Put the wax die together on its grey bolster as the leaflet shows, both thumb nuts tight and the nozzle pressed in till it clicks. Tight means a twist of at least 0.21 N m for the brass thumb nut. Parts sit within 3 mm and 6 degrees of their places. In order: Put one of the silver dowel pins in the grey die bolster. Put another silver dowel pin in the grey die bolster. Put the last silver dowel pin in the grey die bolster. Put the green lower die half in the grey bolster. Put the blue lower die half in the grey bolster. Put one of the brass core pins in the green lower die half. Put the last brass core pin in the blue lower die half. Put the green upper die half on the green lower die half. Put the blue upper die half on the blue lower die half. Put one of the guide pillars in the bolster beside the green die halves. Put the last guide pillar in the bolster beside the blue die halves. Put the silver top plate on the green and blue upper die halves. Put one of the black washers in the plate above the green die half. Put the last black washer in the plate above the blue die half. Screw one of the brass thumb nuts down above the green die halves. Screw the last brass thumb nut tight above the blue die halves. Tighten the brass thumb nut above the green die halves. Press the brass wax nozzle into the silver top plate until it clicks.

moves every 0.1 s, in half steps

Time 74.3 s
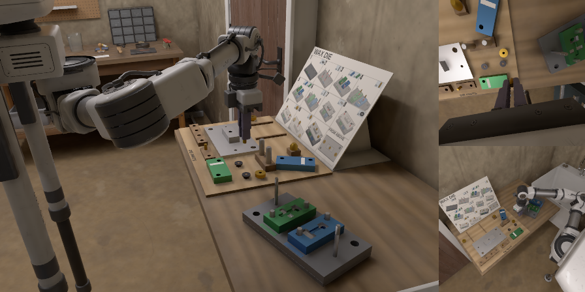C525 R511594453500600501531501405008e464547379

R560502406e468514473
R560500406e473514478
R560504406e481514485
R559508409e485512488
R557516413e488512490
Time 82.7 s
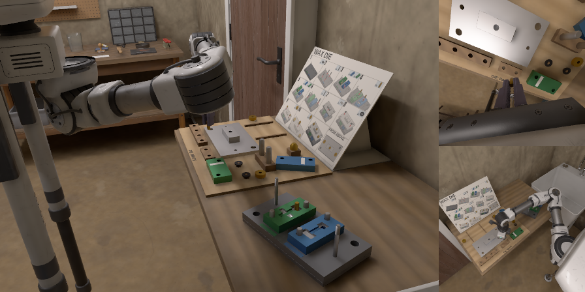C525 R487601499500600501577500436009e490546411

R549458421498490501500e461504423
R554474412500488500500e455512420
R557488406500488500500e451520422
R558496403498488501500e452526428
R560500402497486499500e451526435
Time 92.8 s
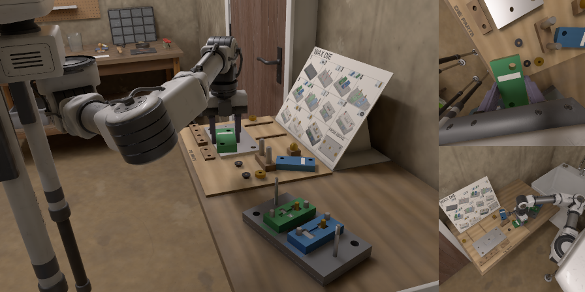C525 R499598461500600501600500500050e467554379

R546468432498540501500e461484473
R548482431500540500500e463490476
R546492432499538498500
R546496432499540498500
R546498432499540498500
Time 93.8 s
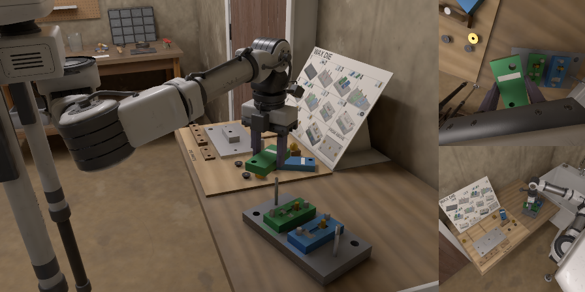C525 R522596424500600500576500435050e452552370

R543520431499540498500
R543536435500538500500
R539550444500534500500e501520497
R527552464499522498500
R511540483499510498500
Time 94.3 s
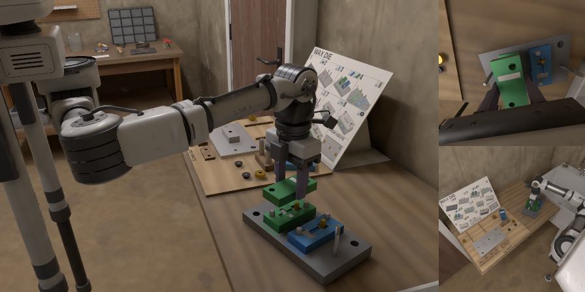C525 R531606411500600500555500417050e452556369

R502522495
hold
hold
hold
R501512502
R501526502
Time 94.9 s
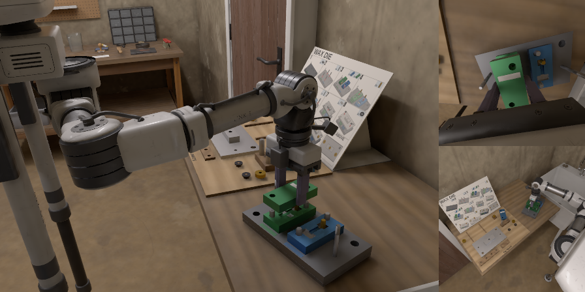C525 R531609410500600500554500416050e452559369

R501530502
R500524500
R500522500
R498520501e496506497
R498512501
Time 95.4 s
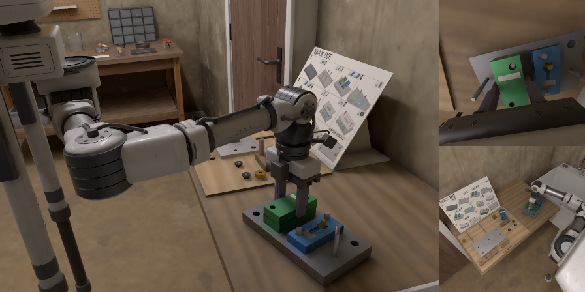C525 R531617410500600500554500416050e452562369

hold
R500504500
hold
R500506500500500500514
R500504500500500500509
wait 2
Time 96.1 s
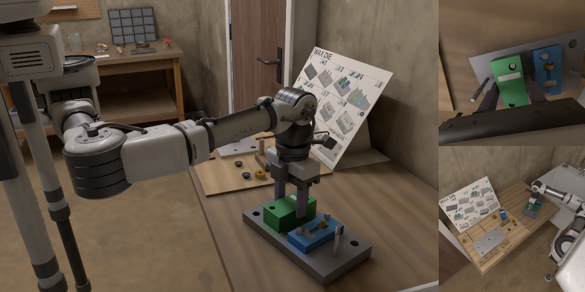C525 R531617410500600501554501416059e452562369

hold
hold
R500498500
R500486500
R500470500
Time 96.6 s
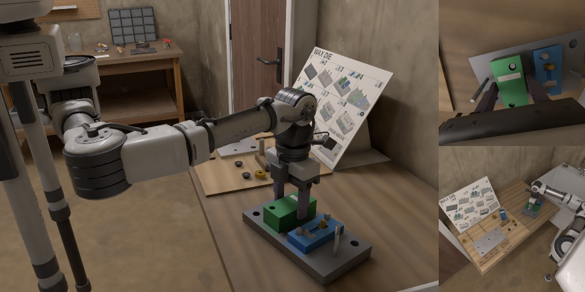C525 R531617410500600501554500416059e452562369

R501454502
R501444506500502500500e505468506
R506434526500510500500e516458514
R512430550500518500500
R517442577500526500500
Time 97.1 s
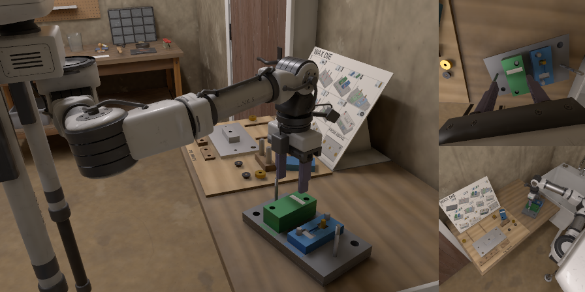C525 R533602416501600501549500413059e455554371

R520462593500532500507
R523480603500536500500e561474550
R524490609500538500500e562474556
R523496612500540500500e565482561
R523502612500540500500e561488563
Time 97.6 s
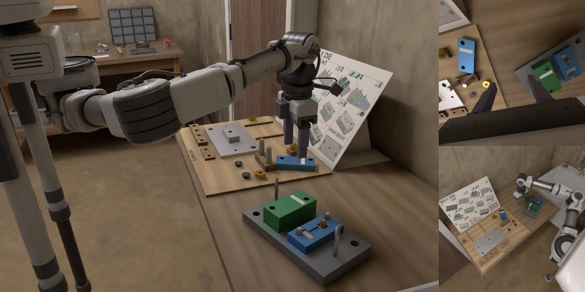C525 R539596442500600500519500402066e471548384

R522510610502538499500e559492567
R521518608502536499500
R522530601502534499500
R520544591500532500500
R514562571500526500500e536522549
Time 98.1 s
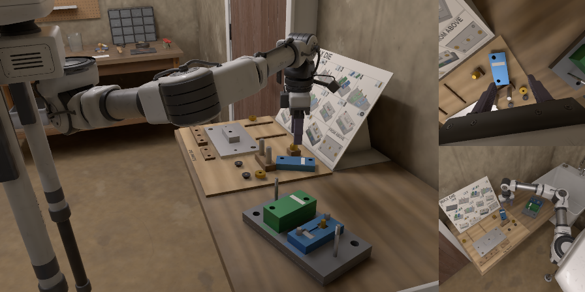C525 R545602468500600500487500401066e486549401

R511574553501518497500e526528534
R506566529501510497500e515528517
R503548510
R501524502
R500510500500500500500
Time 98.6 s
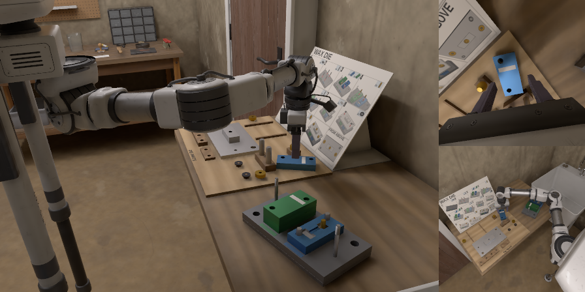C525 R547616476501600500478501402066e490555406

hold
hold
R509490504
R519482511
R536490522501498502500
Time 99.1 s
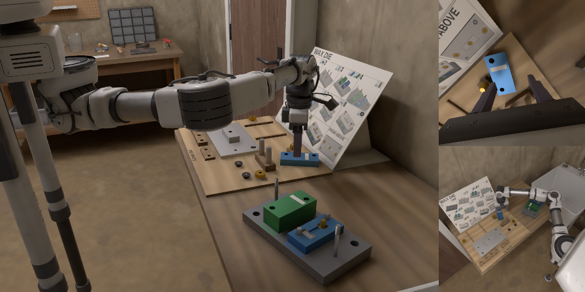C525 R549614477500600500478501403066e491554408

R546508528501496502500
R537524524
R520532512e506512517
R505532502
R502530499
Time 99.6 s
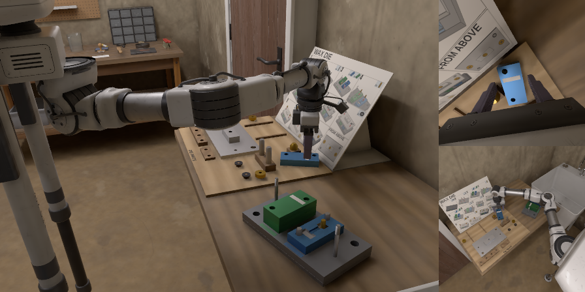C525 R556620481500600501479501402066e495558416

R500536500
R500540500502500499500
R500528500
R500510500
hold
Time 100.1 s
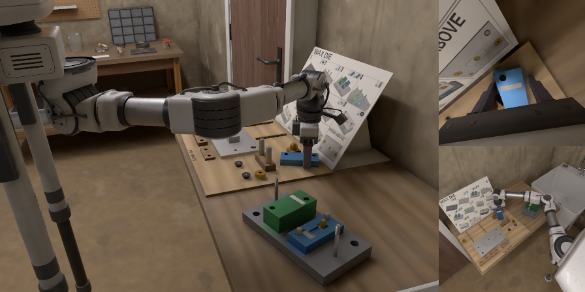C525 R556627481500600502479501402066e495562415

R500500500500500500460
R500500500500500500460
R500500500500500500460
hold
hold
R500500500500500500460
R500500500500500500490
R500500500500500500490
R500500500500500500490
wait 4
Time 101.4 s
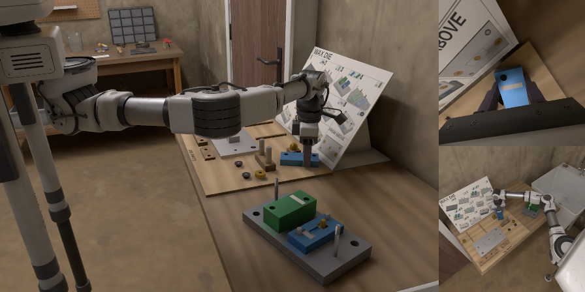C525 R556627481500600502479501402050e495562415

R500486500
R500468500
R500442496e497466499
R499422489500498500500e492454493
R498412474500492500500e487454484
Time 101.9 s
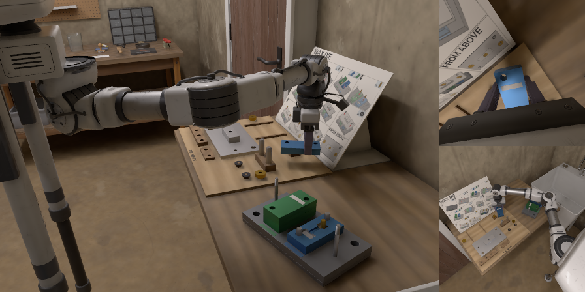C525 R556614480500600502480502402050e494556414

R496414457500488500500e481460472
R495428433500482500500e473464455
R492442414498478501500
R489462400499474503500
R488478394500472500500
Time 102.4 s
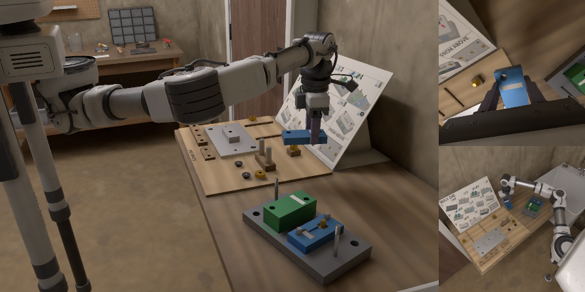C525 R554599459500600501500501400050e487549403

R488492389500470500500e454500432
R487496387498470501500e452500437
R488498385498470501500e452504441
R488498385498470501500e451508444
R487500387500470500500e454508449
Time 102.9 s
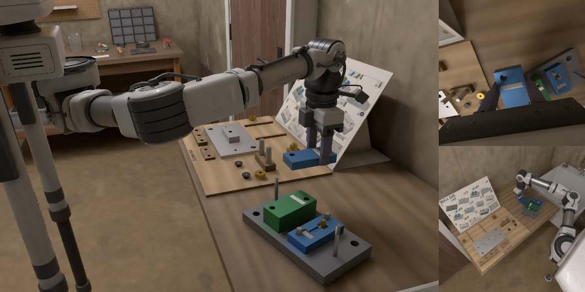C525 R550599433501600501524501403050e474550386

R488502389500470500500e454508454
R488508389498472501500e454510458
R489512391498472501500e459512465
R489524400498474501500e461516468
R489534413500478500500e468518473
